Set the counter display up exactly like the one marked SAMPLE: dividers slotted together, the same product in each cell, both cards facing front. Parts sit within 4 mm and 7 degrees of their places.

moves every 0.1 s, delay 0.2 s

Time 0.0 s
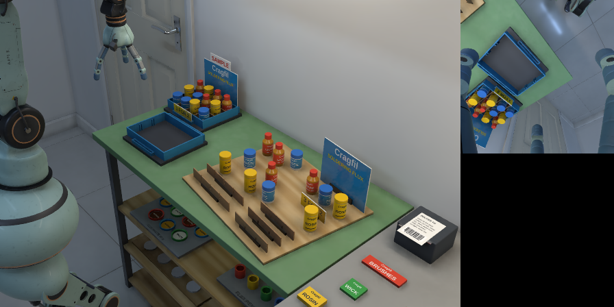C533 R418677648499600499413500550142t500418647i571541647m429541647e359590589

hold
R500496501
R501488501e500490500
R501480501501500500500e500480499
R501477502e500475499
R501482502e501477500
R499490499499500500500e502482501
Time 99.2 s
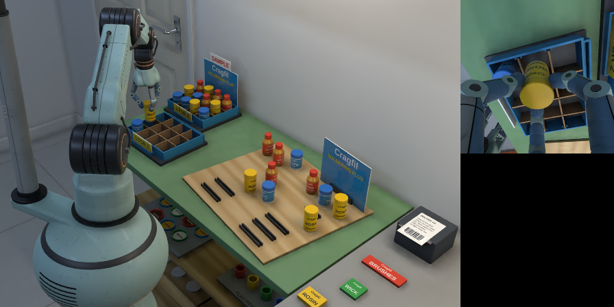C533 R431730690500600500600500493033t500475646i521512646m479512646e428628612

R500509499501500501500
R500517499501500502500
R500521499
R500520500
R500516500
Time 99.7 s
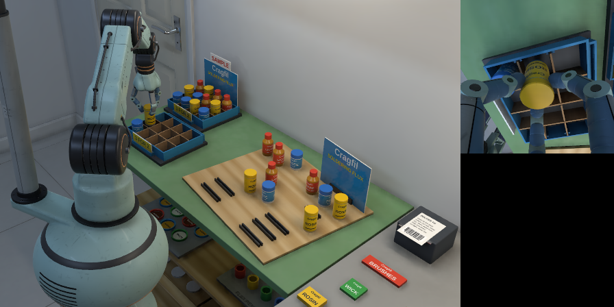C533 R431737689498600501600502493032t500475646i521512646m479512646e428631613

R500511500t500507497i492494497m508494497
R500505500t500502499i497498499m503498499
Rt500499500i501501500m499501500
Rt500497500i503502500m497502500
Rt500496500i504502500m496502500
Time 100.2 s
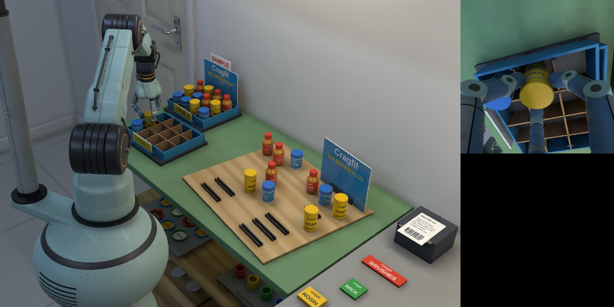C533 R431742689498600501600502493035t500474646i522512646m478512646e429634615

Ri503502500m497502500
Rt500498500i503502500m497502500
Rt500498500
hold
Ri501501501
Rm499501501
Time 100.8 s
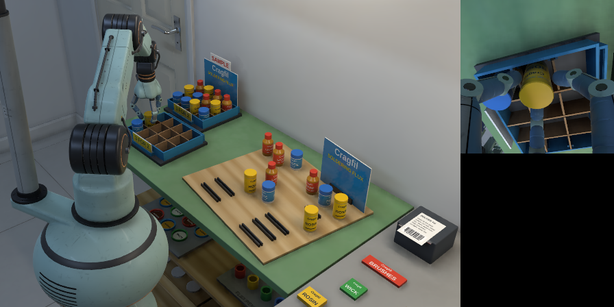C533 R431742689498600501600502493047t500469646i527516647m473515646e429634615

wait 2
R500492500
R501482499t500504501i496497500m505497500
R507475497500501500500
R515473495t500504501
R529477490500503500500t500504499i494497498m505497498
R541482485500505500500t500501500i499500500m501500500
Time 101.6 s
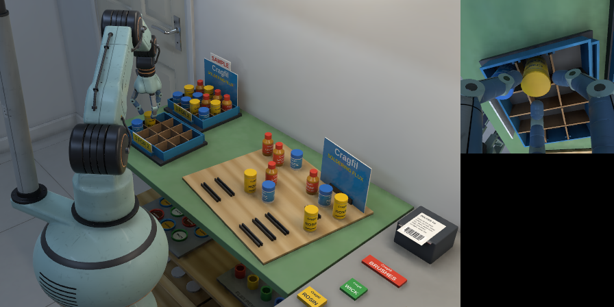C533 R433734689498600501600502492040t500472647i524514647m476514647e430627611

R547488483499505500500
R549492483499505499500t500499500m498501501
R549496484500505499500
R549498483500506500500
R549499483499506500500
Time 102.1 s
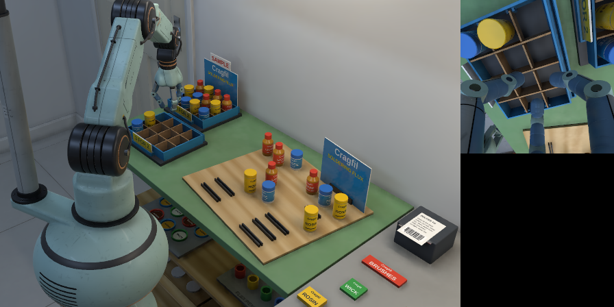C533 R456726680499600501599501484036t500473647i523513647m477513647e442619605

R549499483499505499500
R548500483499505499500
R549500483500506499500
R549500483500506499500
R549500483500505500500
